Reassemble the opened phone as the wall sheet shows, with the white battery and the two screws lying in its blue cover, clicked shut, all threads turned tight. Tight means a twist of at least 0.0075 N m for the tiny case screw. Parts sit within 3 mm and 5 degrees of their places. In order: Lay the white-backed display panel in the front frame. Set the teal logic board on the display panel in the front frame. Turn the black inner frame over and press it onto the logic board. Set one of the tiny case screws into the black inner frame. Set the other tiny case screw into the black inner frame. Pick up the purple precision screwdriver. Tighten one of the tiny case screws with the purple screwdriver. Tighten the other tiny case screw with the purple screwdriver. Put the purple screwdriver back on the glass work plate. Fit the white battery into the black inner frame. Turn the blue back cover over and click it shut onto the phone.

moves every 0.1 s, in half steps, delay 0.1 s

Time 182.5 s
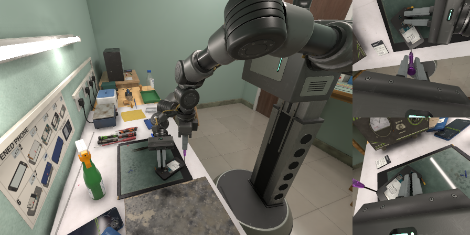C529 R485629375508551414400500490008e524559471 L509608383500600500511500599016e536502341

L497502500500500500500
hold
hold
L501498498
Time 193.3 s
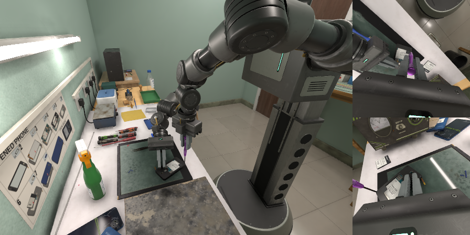C529 R485629375508551414400500490008e525559471 L510608383500600500573500431016e536500342

L499498502500406500500
L497500500500382500500
L497500500500378500500
L499500502500378500500
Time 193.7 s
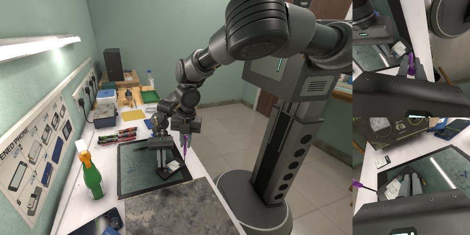C529 R485629375508551415400500490008e525559471 L509607383500600500600500491016e537503340

L497500500500376500500
L496500499500376500500e501518493
L496500499500376500500
L498500499500376500500
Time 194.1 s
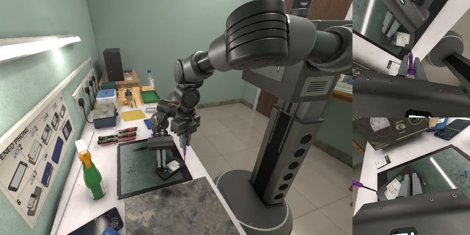C529 R485629375508551414400500490008e524559471 L509607383500600500570500572016e537508338

L498500499500376500500
L498502499500376500500
L498502499500376500500e501514493
L500502497500376500500e500498500
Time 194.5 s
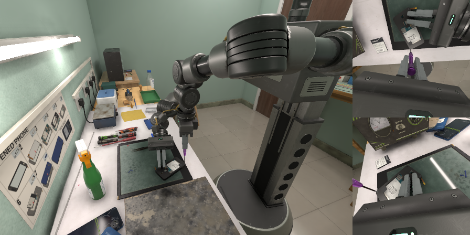C529 R485629375508551415400500490008e524559471 L509607383500600500489500599016e537513335

L498500496500376500500
L500500497500378500500e501500498
L500500497500376500500e501498496
L501498498500376500500e500496503
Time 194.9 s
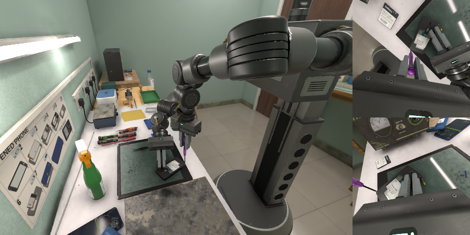C529 R485629375508551414400500490008e525559471 L509608382499600500416500554016e538514335

L501500498501376498500e500496503
L503502500501376498500
L501500498500376500500e500498500
L501500498500376500500
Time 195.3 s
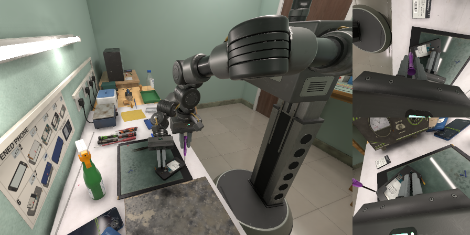C529 R485629375508551414400500490008e524559471 L509607382500600500405500468016e538513334

L502498501500376500500e500494500
L504504501500376500500e500498500
L500502503500384500500
L500506500500426500500
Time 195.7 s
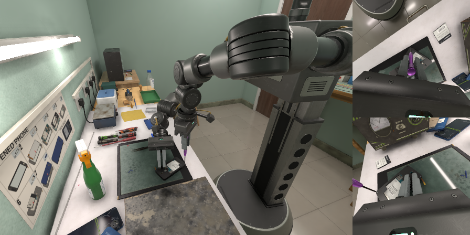C529 R485629375508551414400500490008e524559471 L510608382499600500465500406016e538513335

L500508500501478498500
L498506499500546500500e499490502
L498504499500594500500
L498504499500618500500
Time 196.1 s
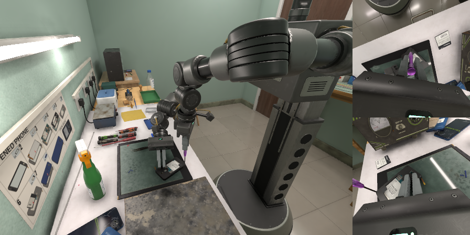C529 R485629375508551415400500490008e524559471 L510608382500600500465500406016e538514334

L498504499500624500500
L497504500498624499500
L497504500498624499500
L497504500500628500500
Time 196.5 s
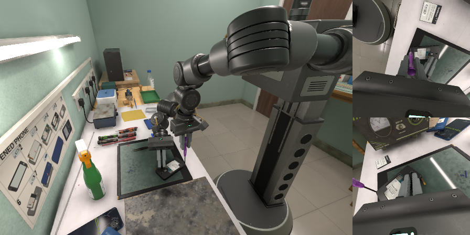C529 R485629375508551415400500490008e525559471 L509608382500600500410500457016e537511336

L497504500500626500500e497474516
L497504500500624500500
L497504500500626500500
L499504502500624500500
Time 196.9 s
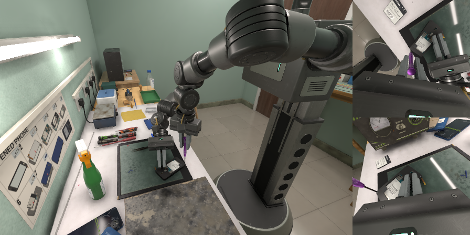C529 R485629375508551415400500490008e525559471 L509608382500600500416500554016e537506339

L499504502500624500500
L499504502502624501500e498490511
L500504503500624500500e499502502
L500504503500624500500
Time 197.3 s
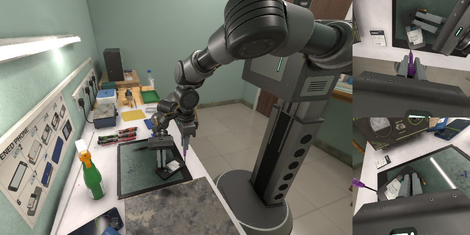C529 R485629375508551415400500490008e524559471 L509608383500600500488500599016e536502341

L500504503500626500500e500504497
L502504501501624498500
L503504500501624498500e500500500
L503504500500624500500e501504496
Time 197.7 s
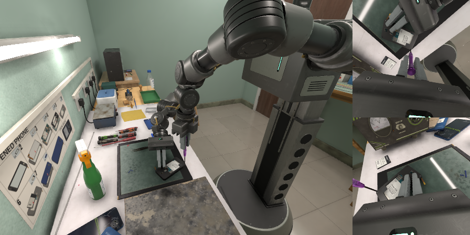C529 R485629375508551415400500490008e525559471 L509608383500600500570500572016e536502342

L503504500500624500500
L501504498501624498500e501502496
L501504498501626498500e500508497
L501504498500626500500
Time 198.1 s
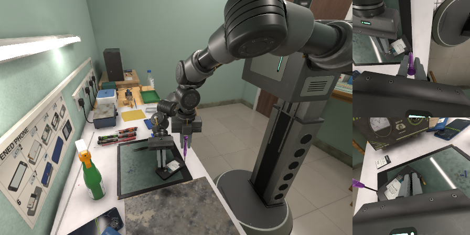C529 R485629375508551415400500490008e524559471 L510608383500600500600500491016e536502342

L501504498500616500500
L498504499500574500500
L498504499
L498504499500506500500
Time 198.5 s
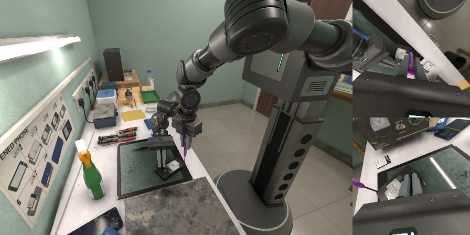C529 R485629375508551415400500490008e524559471 L510608383500600500573500431016e536500342

hold
hold
L500498500
L502494501500490500500
L500494503500450500500
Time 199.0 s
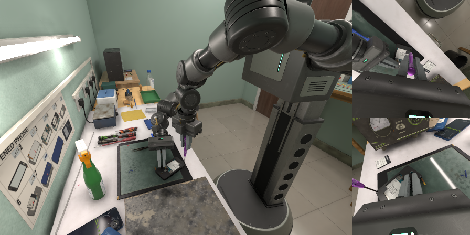C529 R485629375508551415400500490008e524559471 L510608383500600500572500431016e536500343

L497496503500406500500
L496498502500382500500
L496496502500378500500
L496498502500378500500
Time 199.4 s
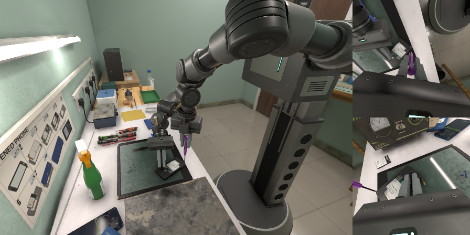C529 R485629375508551415400500490008e524559471 L510607383500600500598500480016e537502340

L494498500500376500500e501520490
L496500499500376500500
L496500499500374500500
L497502497500376500500
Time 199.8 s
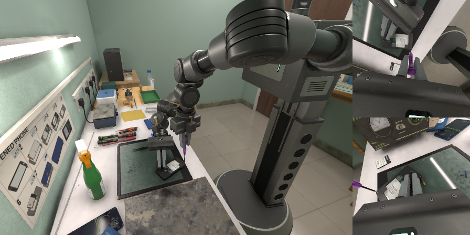C529 R485629375508551414400500490008e524559471 L509607383500600500578500563016e537507338

L498502496500376500500e502518491
L498502496500378500500
L497500497500376500500
L498500496500376500500e501504496
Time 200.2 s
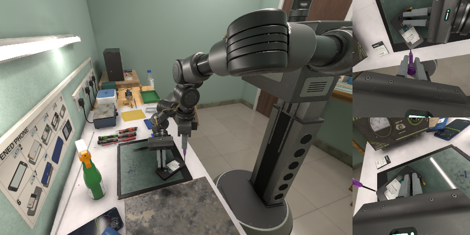C529 R485629375508551414400500490008e524560472 L509607383500600500500500600016e537512336

L501500496500376500500
L500498497500376500500e500492500
L503502497501376498500e501500498
L501500498500376500500e501496496
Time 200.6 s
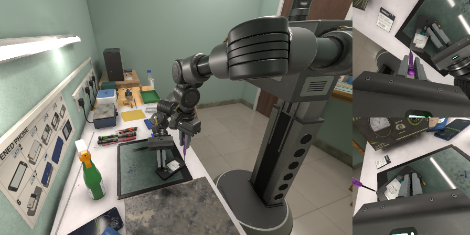C529 R485629375508551415400500490008e525559471 L509607382500600500422500562016e538513335

L504502498500374500500e501498498
L503498497500376500500
L504500498501378498500e501500498
L503500500501376498500e500496500
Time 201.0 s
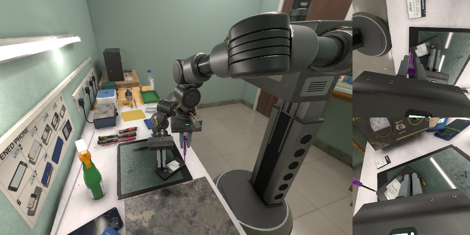C529 R485629375508551414400500490008e524560471 L509607382499600500402499479016e538513334

L503500503500376500500e499492504
L503502503500376500500e499500504
L500500503500384500500
L496500502500426500500
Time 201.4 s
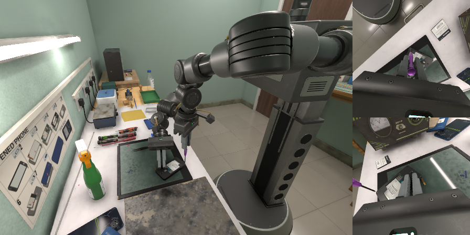C529 R485629375508551414400500490008e524560471 L510607382500600500455500411016e538512334

hold
L500500500500496500500
hold
hold
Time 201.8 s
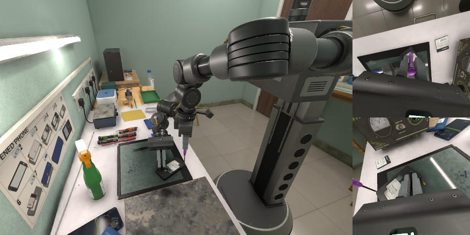C529 R485629375508551414400500490008e524559471 L510607382500600500487500401016e538514334

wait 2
L500502500
L501504498
L501504498
L501504498
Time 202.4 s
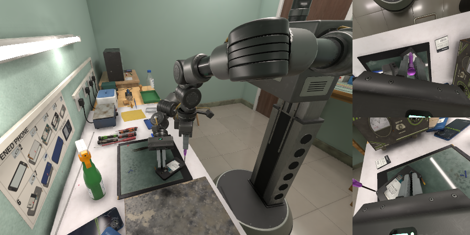C529 R485629375508551414400500490008e524559471 L510607382500600500486500401016e538514334

L500506500
L500508500501508498500
L498506499501548498500
L497502497500594500500e498480509
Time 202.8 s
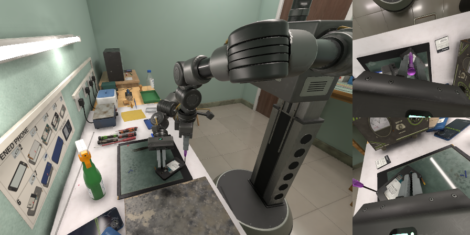C529 R485629375508551414400500490008e524559471 L510608382500600500484500401016e538515334

L496502499500620500500
L496502499500624500500
L496502499500622500500e497478513
L496502499500624500500
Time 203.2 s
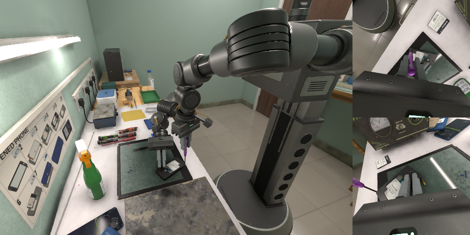C529 R485629375508551415400500490008e525559471 L510608382500600500421500439016e537511335

L494502500499624502500e497472516
L496502502499624502500
L496502502500624500500
L495502503500624500500e497476519
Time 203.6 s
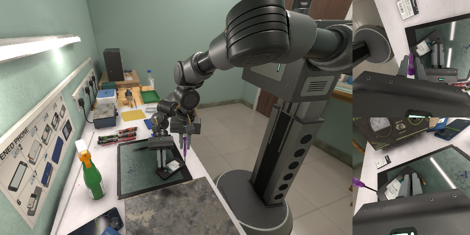C529 R485629375508551415400500490008e524559471 L509608382500600500403500523016e537505339

L497502503500624500500e498486511
L499502504500624500500
L499502504501624498500e499502502
L499502504501624498500
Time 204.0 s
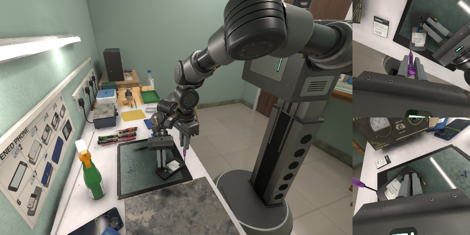C529 R485629375508551415400500490008e524559471 L508608383500600499456500590016e536502342

L502502501502624501500e501504496
L503502503502624501500
L504502501500624500500e500508497
L502502501500624500500
